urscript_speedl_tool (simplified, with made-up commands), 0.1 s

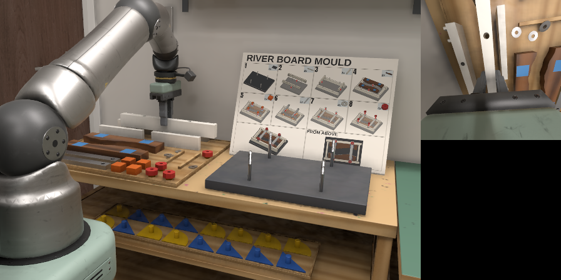R -130 299 1283, 0 100 0, -42 0 -91, 20. Base. Camera 375, 0 27 96, 100 -2 0

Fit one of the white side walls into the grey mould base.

speedl(in_tool([0.174, 0.137, -0.126, 0.00, 0.00, -0.09]), a=5)
rq_move(255)
set_base([0.000, 0.000, 0.00])
